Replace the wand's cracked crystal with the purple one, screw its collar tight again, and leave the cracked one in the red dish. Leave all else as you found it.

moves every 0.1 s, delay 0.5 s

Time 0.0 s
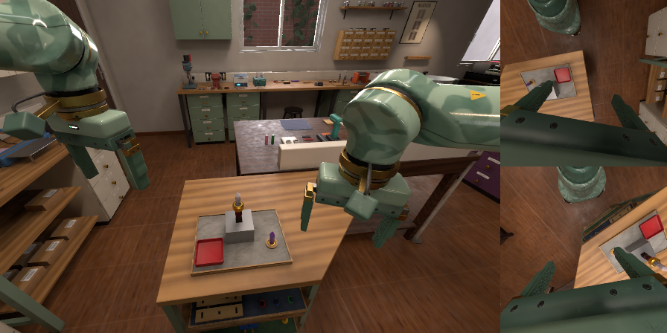C534 R537568304500600501404500528110e599511267 L434552322500600501404499527110e383492271

hold
B500504501
B501513505
L498500500 B501525510
L496501501 B501536515
R496499500 B501543517
R498499499 B501546518
B501544517
B501538515
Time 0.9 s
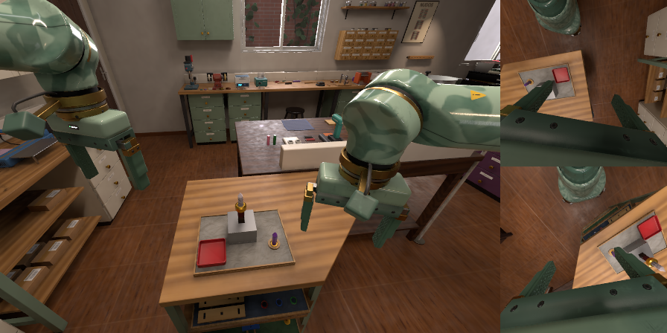C533 R537569304500600501404499528110e599511266 L434552322499600501404499527110e383492271

B501528511
B501516506
hold
hold
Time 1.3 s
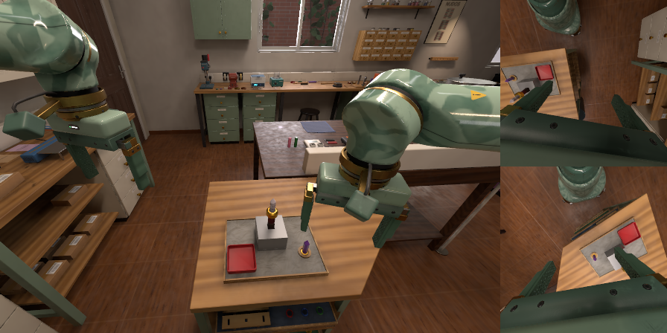C534 R537568304500600501404500528110e602511265 L434553322500600501404499527110e386492270

hold
hold
hold
hold
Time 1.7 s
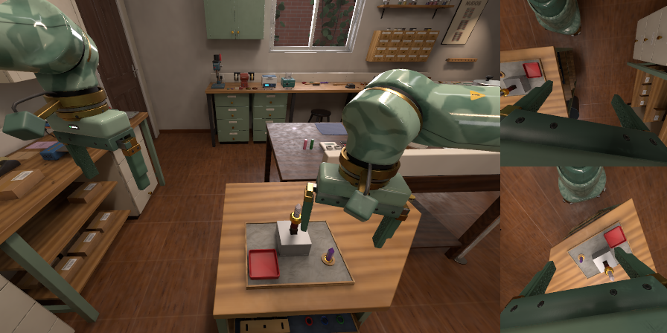C534 R537568304500600500404500528110e600511267 L434553322500600501404500527110e384492270

hold
R504500498
R508500497
R516499495
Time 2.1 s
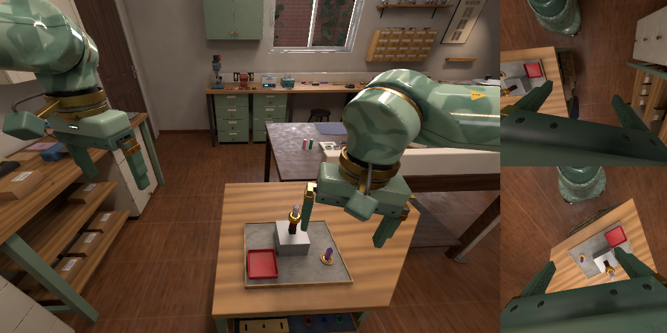C534 R537568304500600501404500528110e599511267 L434552322500600501404499527110e383492271

R523499493
R520499493
R513500495
R505500498499500500500
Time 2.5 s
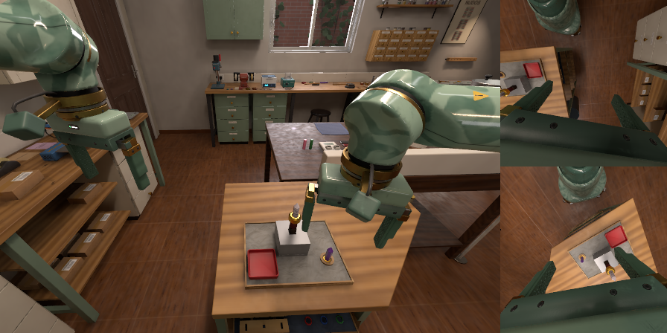C534 R538569304500600501404500528110e600511266 L434552322500600501404499527110e383492271

hold
hold
hold
hold
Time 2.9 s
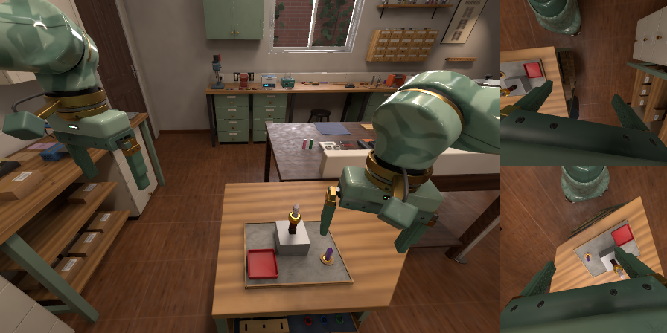C534 R545568301500600501404500528110e605512261 L434552322500600501404499527110e383492271

hold
L498499501500502499500
L495499502501505499500
L493499503502507499500e493506496
L491500503502510498500e492507495
L489500504502512497500e490510495
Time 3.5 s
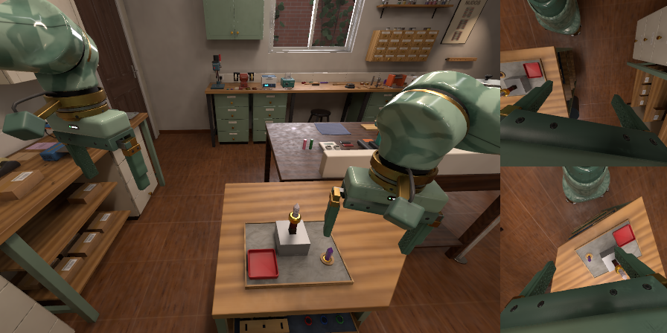C534 R546569301500600500404500528110e606512261 L434552322500600501404499527110e383492271

L487500505503515497500e488514495
L485501506504517497500e487517494
L484502507504519497500e486519494
L483503508505522497500e486522495
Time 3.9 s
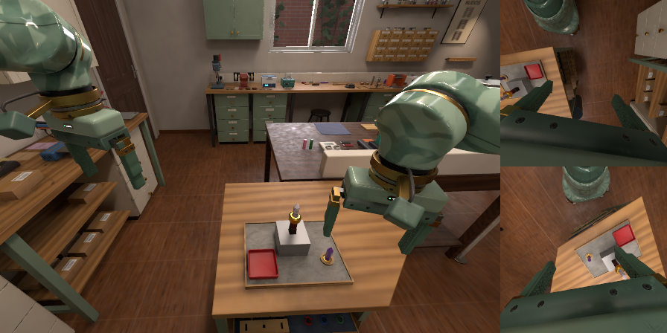C534 R546569301500600500404500528110e607512261 L432552323501600502406500535110e381494270

L484505508506525497500e486525496
L484507508507527497500e486528497
L485509509507529498500e487531499
L487512510508532498500e489533501
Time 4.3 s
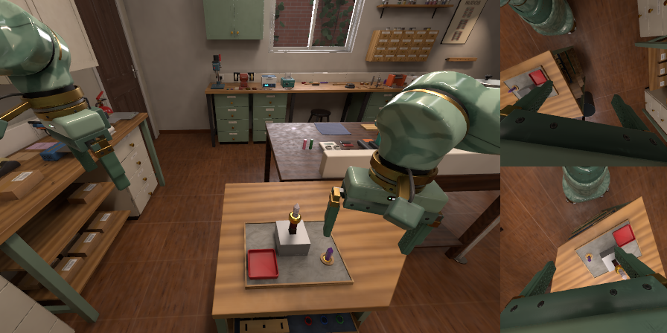C534 R546569301500600500404500528110e607512261 L426553325507600506417503555110e376500268

L490515510509535498500e491536503
L493516511510537498500e493536504
L497517512511538499500e496539508
L502519514512540500500e500540511
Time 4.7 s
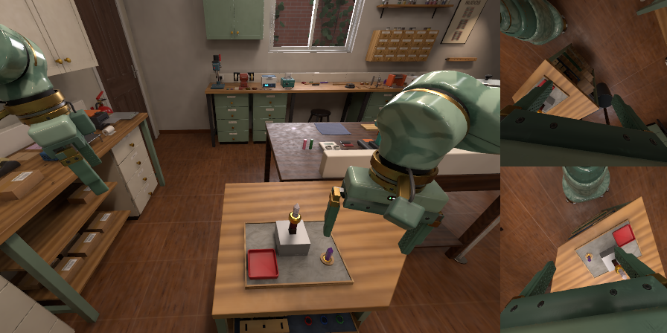C534 R546569301500600500404500528110e607512261 L419555329515598510443500582110e370511266

L508520515514543500500e503539515
L513520516515545501500e507539517
L518517517516546502500e511537521
L524516517517547502500e516534525
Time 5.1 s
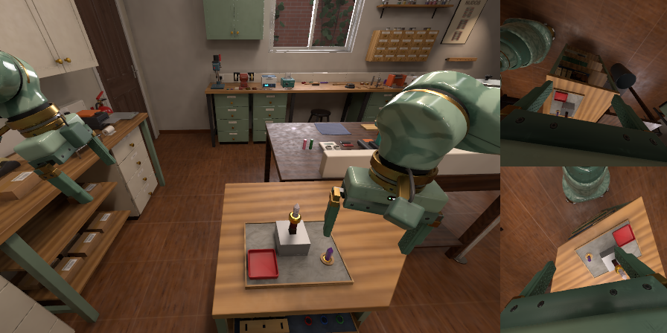C534 R546569301500600500404500528110e607512261 L416562334524596513490489599110e366526267

L530515518519549503500e519532526
L535511519520550503500e523528528
L540507517520551503500e528525531
L546499516521553501500e535522535
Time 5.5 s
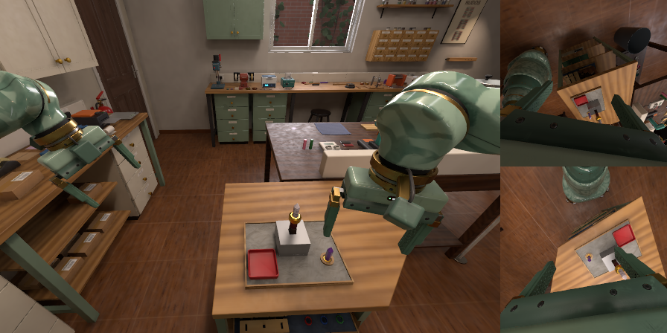C534 R546569301500600500404500528110e607512261 L420571340532594514550471582110e367543273

L553488515521557499500e542516539
L559476512521560496500e551508543
L563467508521561494500e558500543
L565467504520557494500e561493539
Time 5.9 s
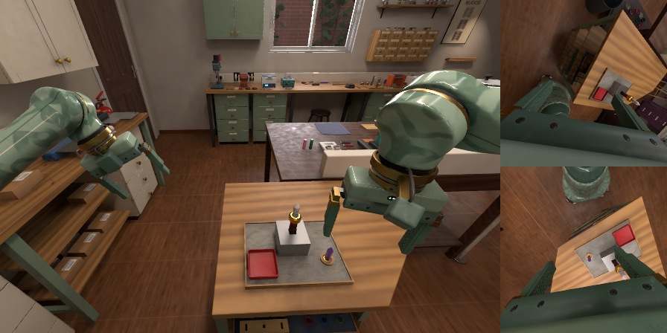C534 R546568301500600500404500528110e607512261 L433576348538592512590460519110e375556284

L569477502516548496500e562488533
L573497500507534500500e562488526
L575516497500522506500e562488519
L572528493499515511500e559489513
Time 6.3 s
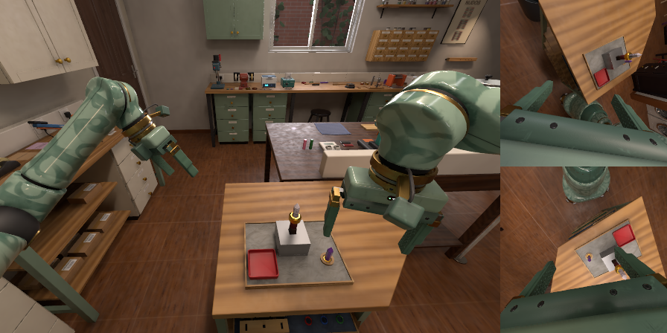C534 R546569301500600500404500528110e606512261 L456570354548588502568465436110e393563301

L566529491502512513500e555488507
R500499499 L557527490505511513500e550487503
L548523491507510512500e545486499
L539520492508509512500e539487496
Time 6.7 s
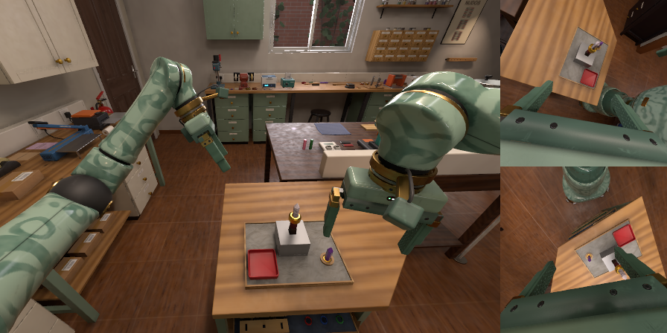C534 R546569301500600500404500528110e606512261 L486565354546587485514476404110e419558315

L532516493509508511500e535488495
L526514495510507510500e531490495
L521510497509507508500e525491494
L516507499508506507500e521492494
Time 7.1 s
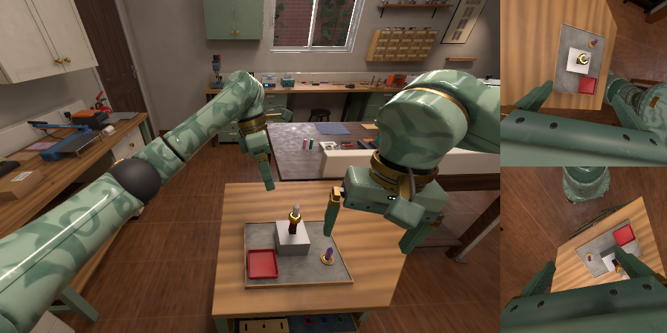C534 R546568301500600500404500528110e606511260 L512576351526595481498481402110e443552319

L512504500506504505500e516493495
L508503499505503504500e511497496
L504502499e506496499
L502500500e502498499
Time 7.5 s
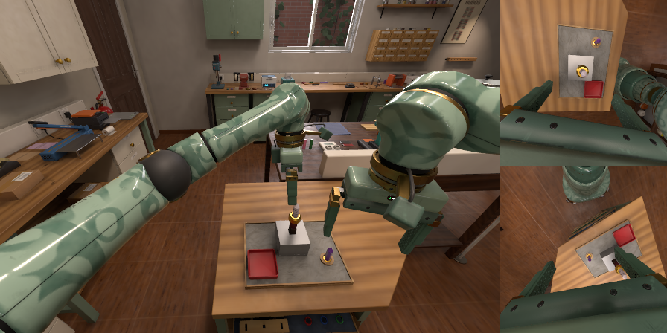C534 R546569301500600500404500528110e606512261 L525582348508599491488492401110e459546317

L500499500
hold
hold
hold
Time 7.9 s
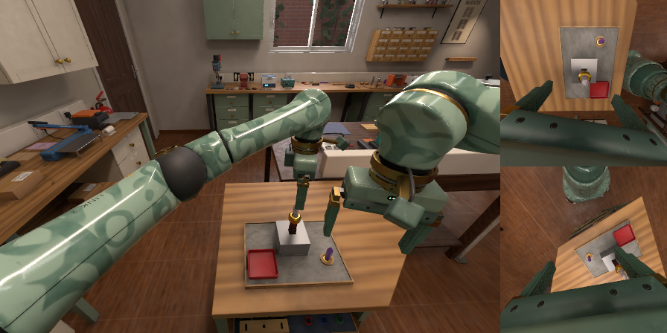C534 R546569301500600500404500528110e606512261 L530584348500600499481499402110e467543315

hold
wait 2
L500499499
hold
hold
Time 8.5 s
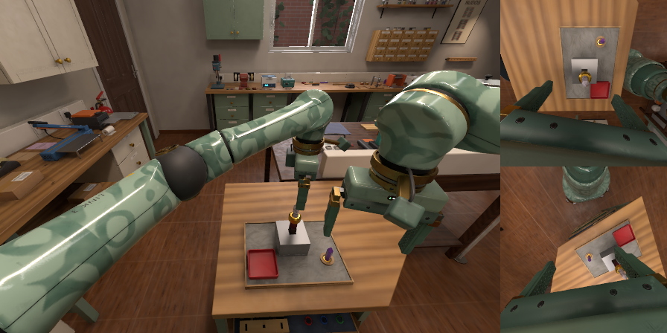C534 R546569301500600500404500528110e606512260 L530584348500600499482500402110e467543315

L499503499501500500460
L499507499
L500506499
L500503500
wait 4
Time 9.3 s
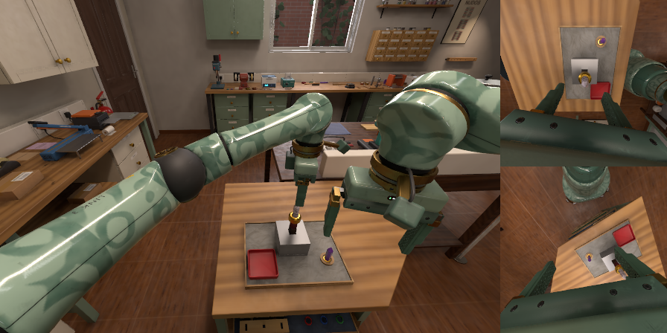C534 R546569301500600500404500528110e606512260 L530586348500600500482500402070e467544315

hold
L499502499500500500490
L498505498
L498515497
L498525497500499500500
L498532498
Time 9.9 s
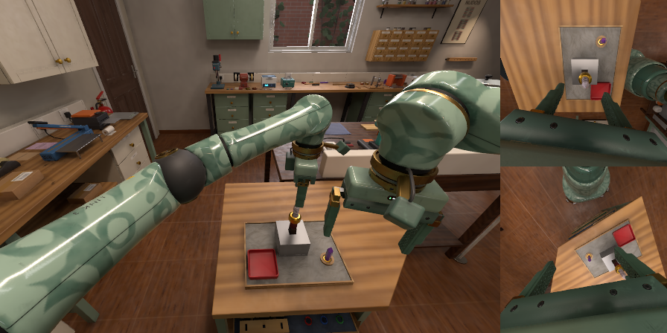C534 R546569301500600500404500528110e606512260 L530586348500600500482500402070e467545315

L499533499500499500500
L500532499
L500528499
L500519500
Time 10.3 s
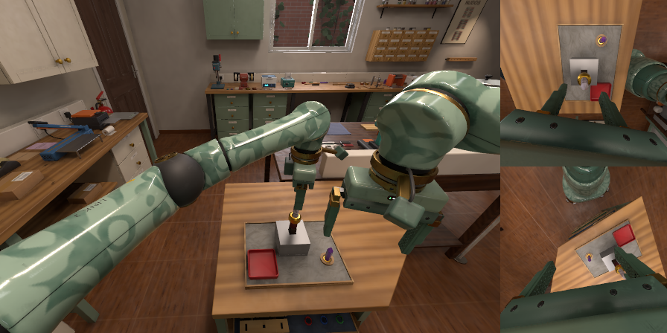C534 R546569301500600500404500528110e606512261 L529593347500600500482500402060e465549315

L500508500500499500460
L500502500500499500460
L500500499500500500460
L500499499500500500490
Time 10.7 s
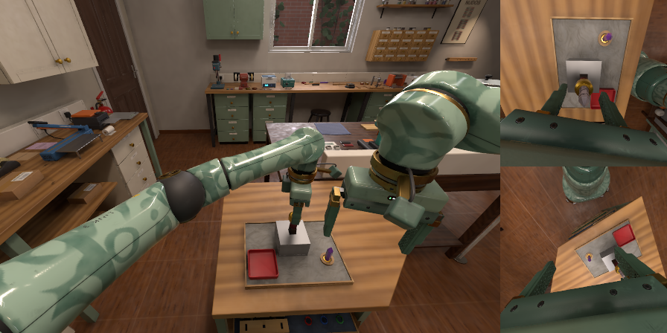C534 R546569301500600500404500528110e606512260 L529605347500600500483500402060e465555314

L500499500500497500490
L500499500500481500490
L500499500500463500500
L500499499500449500500
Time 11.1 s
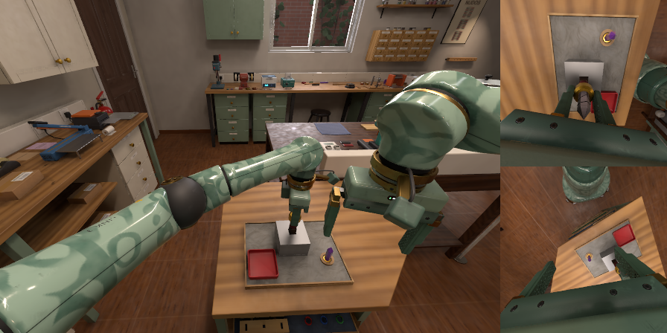C534 R546569301500600500404500528110e606512261 L529608347500600500484500401034e465558313

L500500500499442500500
L500500500499439500500
L500500500499438500500
L500500500499438501500e498490502
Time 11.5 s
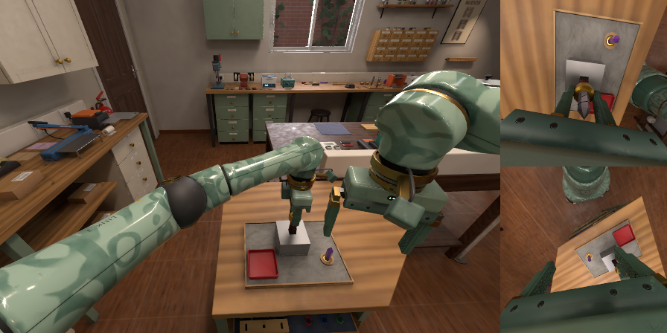C534 R546569301500600500404500528110e606512261 L529608347500600500502500400034e465558313

L500500500499438501500
L500500500500438500500
L499500500500438500500
L499500500499438501500
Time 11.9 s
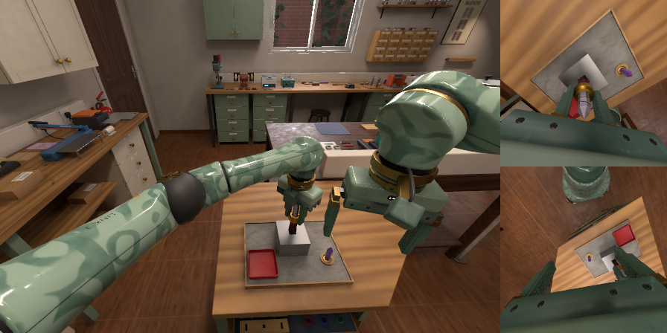C534 R546569301500600500404500528110e606512261 L529608347500600500575500434034e465556314

L499500500499438501500
L499500499499439501500
L499500499499438501500
L499500499499438501500
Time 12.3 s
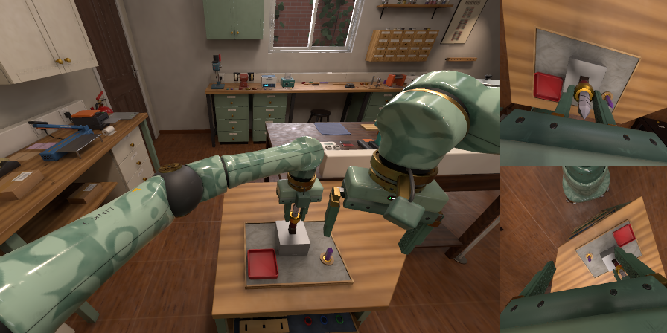C534 R546569301500600500404500528110e606512261 L529608347500600500598500518034e464552315

L499500499499438501500e501488501
L499500499499438501500
L499500499499438501500
L499500499499439501500
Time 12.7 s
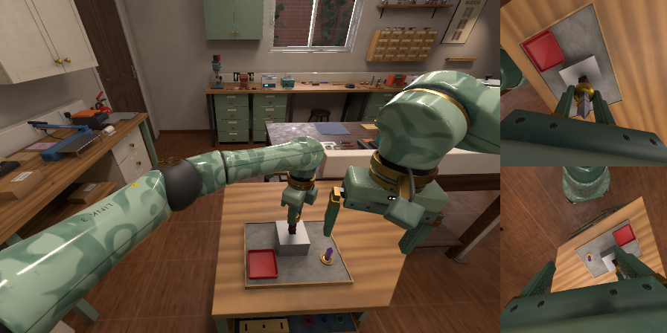C534 R546569301500600500404500528110e606512260 L529608347500600500548500588034e464549315

L499500498499439501500
L499501498499438501500
L499501498499438501500
L499501498499438501500e504488499
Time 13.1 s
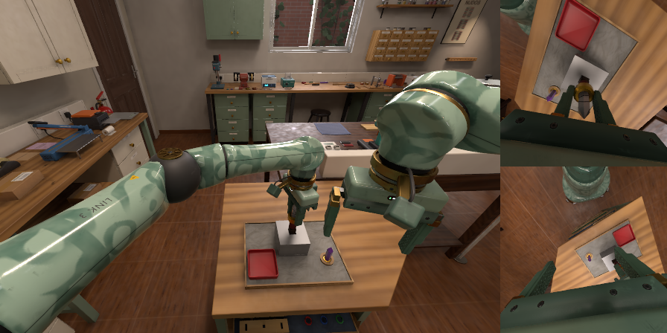C534 R546569301500600500404500528110e606512261 L529608347500600500460500592034e464545316

L500501498499438501500
L500501498499439501500
L500501498499440501500
L500501498499444501500
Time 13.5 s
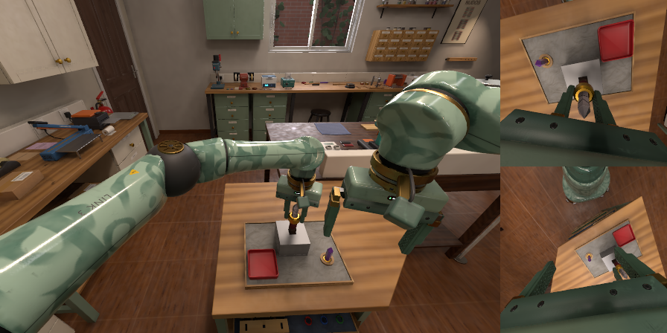C534 R546569301500600500404500528110e606512260 L529608347500600500404500526034e465542316

L500501498499452501500
L500501498499471501500
hold
hold
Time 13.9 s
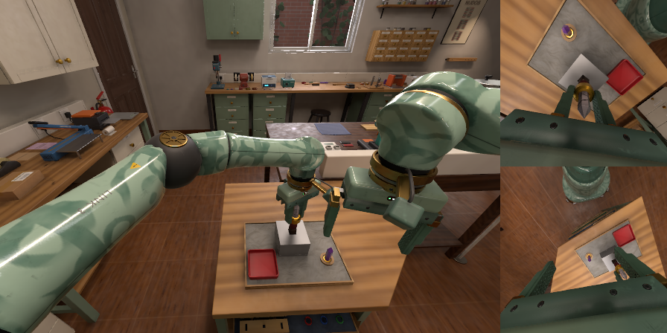C534 R546569301500600500404500528110e606512261 L529608348500600500419501442034e466537315

hold
L500500500500500500500
hold
hold
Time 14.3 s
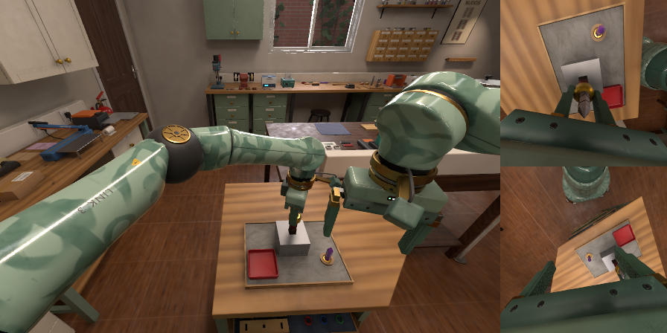C534 R546569301500600500404500528110e606512261 L529608348500600501463500407034e467534315

hold
L500500500500500500500
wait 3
L500500499500518500513
L500501498500536500500
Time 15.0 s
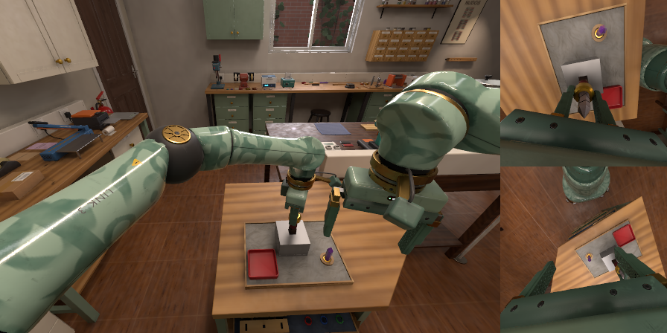C534 R546569301500600500404500528110e606512261 L529608348500600500463500407034e467534315

L500501498500550499500
L499500499501557499500
L499499500501561499500
L500499499500562499500e499508501
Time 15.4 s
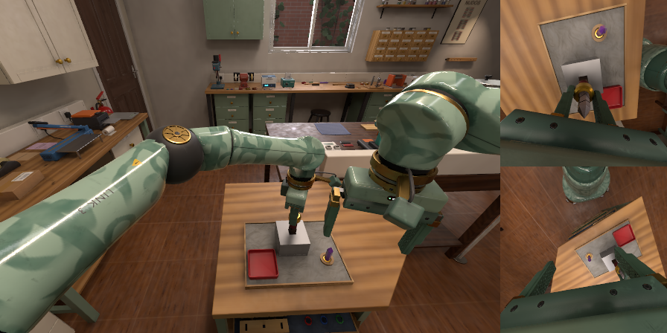C534 R546569301500600500404500528110e606512261 L529608348500600500461500408034e467534315

L500499499500562500500
L500499500501562500500
L500499500501561499500
L500500500501561499500
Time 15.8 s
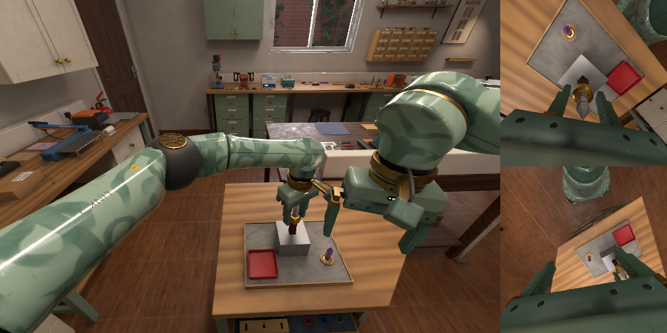C534 R546569301500600500404500528110e606512261 L529608347500600500409500458047e465538315

L500500500501562499500
L500500500501562500500e500507499
L500499499501562500500
L500499499500561499500
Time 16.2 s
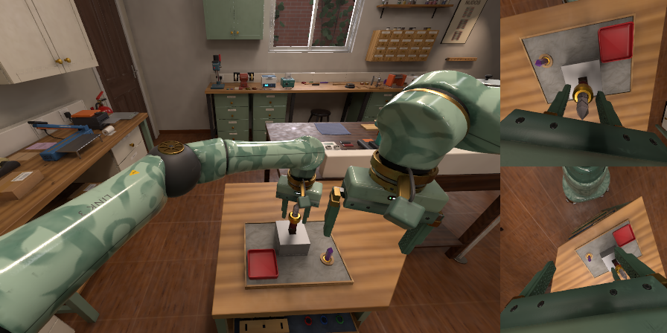C534 R546569301500600500404500528110e606512261 L529608347500600500411500546047e465542316

L499499500500561499500
L499500500501562500500
L500499500501562500500
L501499499501562499500e501505499
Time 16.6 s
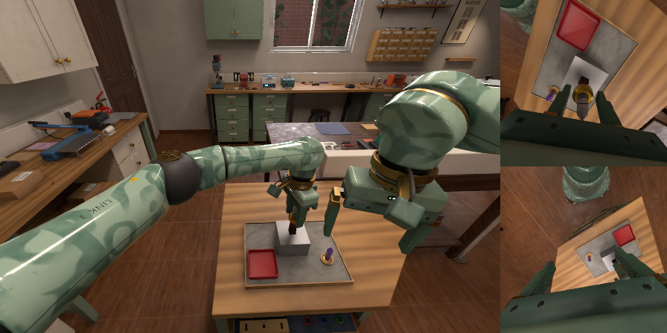C534 R546569301500600500404500528110e606512260 L529608347500600500480500598047e464546316

L500499500501562499500
L499500500501559499500
L500500499501546500500
L500499499501529500460
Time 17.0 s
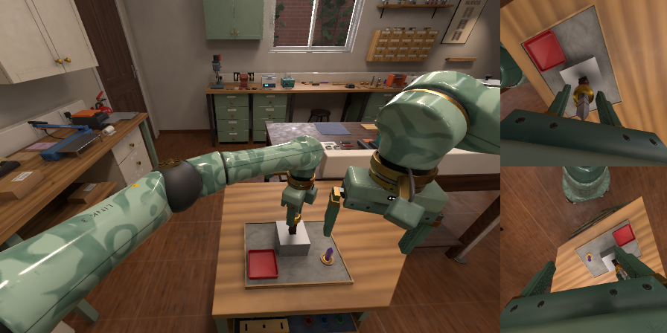C534 R546569301500600500404500528110e606512260 L529608347500600500564500577047e464550315

L500499499500506500460
L500500500500485500464
L500500500500462500500
L499500499499446500500
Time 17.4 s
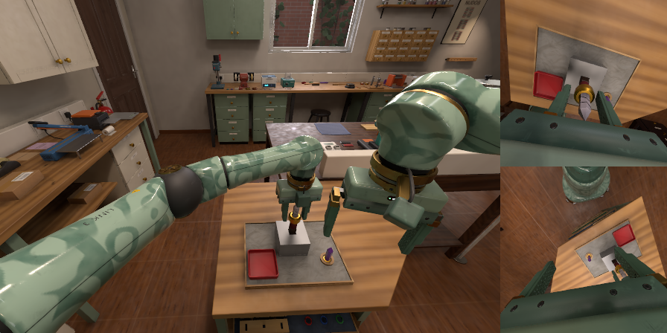C534 R546569301500600500404500528110e606512261 L529608347500600500600500502047e464553315

L499500499499440500500
L499500499499439501500e500489502
L499500500499438501500
L499500500499438501500
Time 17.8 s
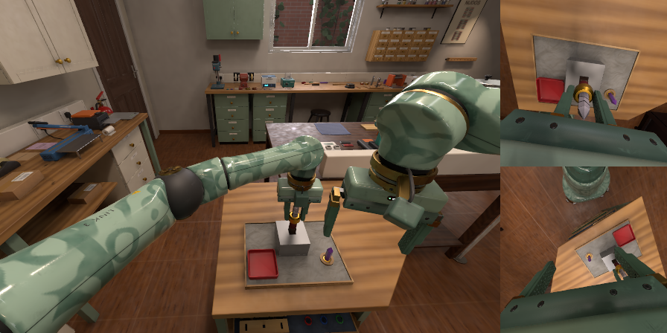C534 R546569301500600500404500528110e606512261 L529608347500600500600500502035e465554314

L499500499499438501500
L499500499499438501500
L499500499499438501500
L499500499499438501500
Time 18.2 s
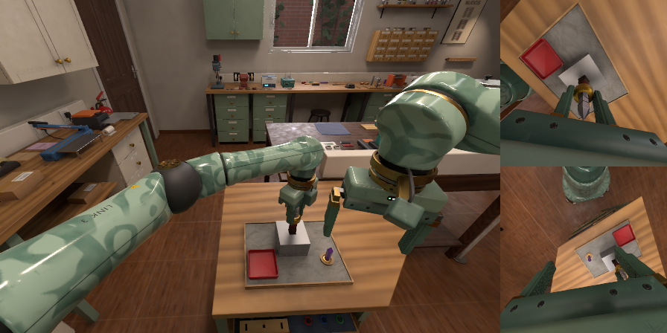C534 R546569301500600500404500528110e606512261 L529608347501600500554499584035e464549315

L499500499499438501500
L499500499499438500500e501488501
L499500499499438500500
L499500499499438500500
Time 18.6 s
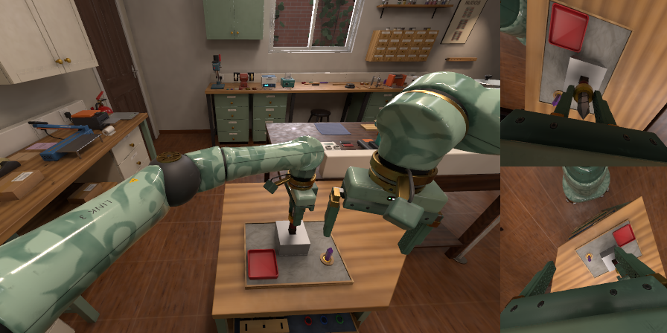C534 R546569301500600500404500528110e606512261 L529608347500600501468499595035e464546316

L500501499499439501500
L499501499499439501500
L499501499499438501500
L499501499499438501500e504487498
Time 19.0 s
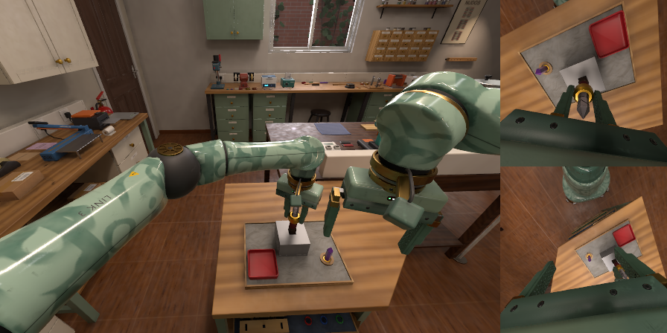C534 R546569301500600500404500528110e606512261 L529608347500600500410500544035e464543316

L499501499499438502500
L499501499499443502500
L499501499499463501500
hold
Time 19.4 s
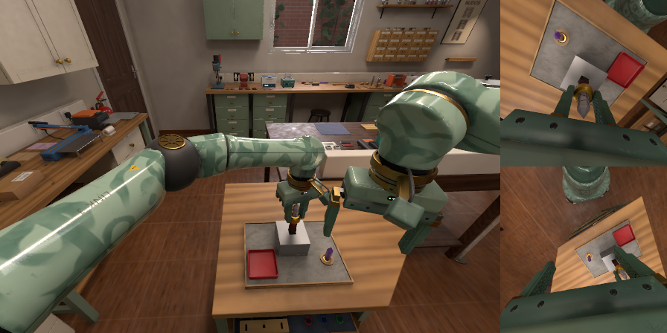C534 R546569301500600500404500528110e606512261 L529607347501600500410501457035e465539316

hold
hold
L500499500500500500500
hold
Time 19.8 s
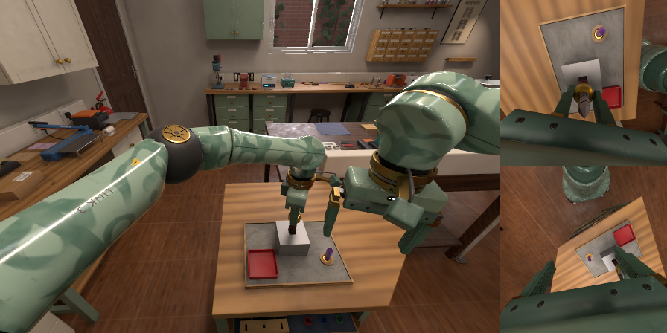C534 R546569301500600500404500528110e606512261 L529607347500600500471500404035e467534315

hold
L500500499
L500500499500501500513
L499500499500518500500
L499500499501541500500
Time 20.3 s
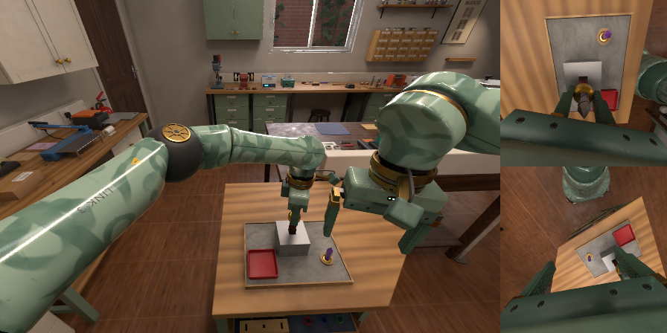C534 R546569301500600500404500528110e606512261 L529607348501600500477500403035e467533315

L500500499501556500500
L500500499501561499500
L500500500500562499500
L500499500500562499500e497508500
L500499499501562500500
